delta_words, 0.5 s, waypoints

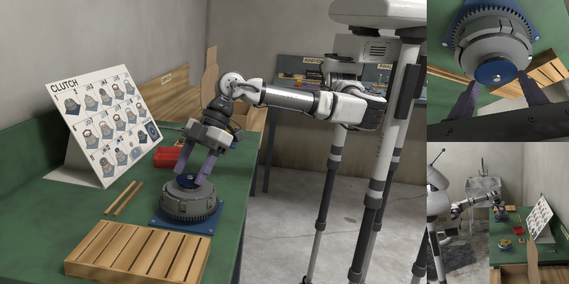R -35 353 731, -37 85 -37, 71 1 -70, 63. Base. Camera 424, 2 35 94, 100 -6 0

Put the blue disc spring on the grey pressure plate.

R down 10 open 10
